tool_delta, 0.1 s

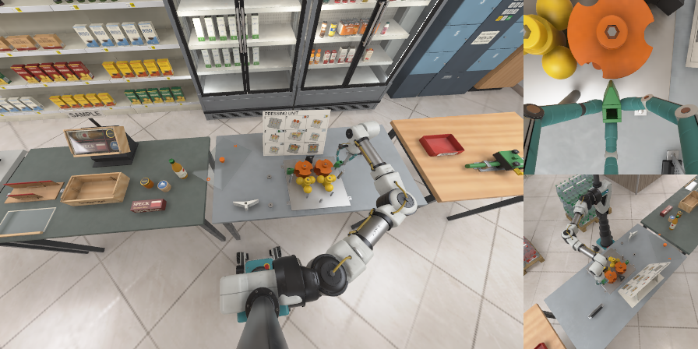R 487 919 591, -5 100 1, 42 1 91, 19, tips 0 -16 199, 16 9 199, -11 7 198. Base. Camera 1015, -1 87 48, 100 1 0

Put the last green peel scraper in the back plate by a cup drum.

R499500518500500500485t501514495i483485492m514491494 B500500500
